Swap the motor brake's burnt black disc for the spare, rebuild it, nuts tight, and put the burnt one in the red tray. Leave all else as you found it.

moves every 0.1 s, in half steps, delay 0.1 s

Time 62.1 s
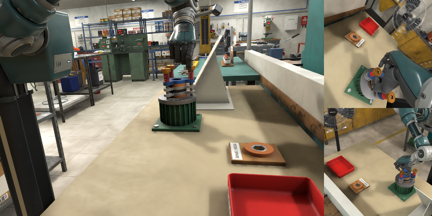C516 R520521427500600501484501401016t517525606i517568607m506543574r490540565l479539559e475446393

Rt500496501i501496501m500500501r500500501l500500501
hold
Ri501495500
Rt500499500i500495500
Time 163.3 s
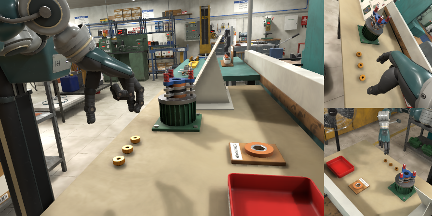C516 R474526370500600500579500562077t515501624i523592626m506594625r490540566l478539560e383494325

R545418554500514500500t500513500i500489500m500488500
R561440573500514500500t500514500i500488500m500488500
R571464587499512502500t500512500i500488500m500488500
R575480593500512500500t500510500i500488500m500488500
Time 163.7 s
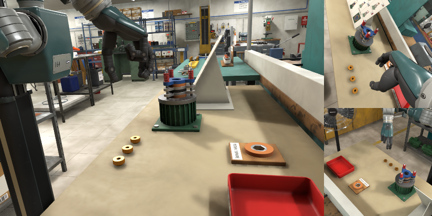C516 R485512383500600500584500554045t515517624i523578625m506578625r490540566l478539560e403485322

R575490593501510498500t500509500i500489500m500489500e616444514
R573496594501510498500t501511498i500494499m500494499r500500499l501500499
R574498592501512498500t500499500i500498500m500499500r500500501l501500500
R573502594500512500500t500499500i500499500m500499500r500500501
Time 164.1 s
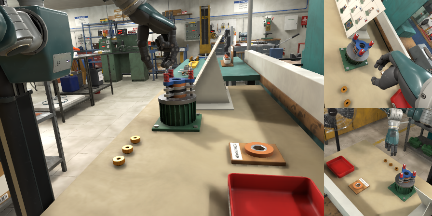C516 R501511403499600500588500547025t516528624i523568625m506569625r490540566l479539559e429474327

R575502593498510499500t501518495i499490498m500490497r500500499l500501499
R574502592499510497500t500501500i500499500m500499500r500500499l500501500e605466563
R568502584501510498500t501510498i500495499m500496499r500500499l500500499e589474561
R556500571501508498500t499491502i501505501m500504502r500500501l500500501e571480557
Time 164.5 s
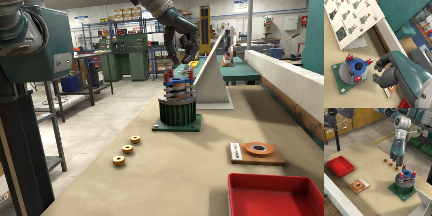C516 R516511421499600500591501541016t516533623i523564625m506565624r490540565l479540559e451467340

R535500544
R514498520501502498500t499492502l500500501
hold
Rm500501500
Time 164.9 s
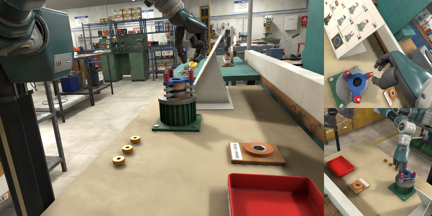C516 R521511427499600500592500539025t515526624i524567625m506567625r490540566l479539560e457465345

hold
hold
R499524502
R499546502
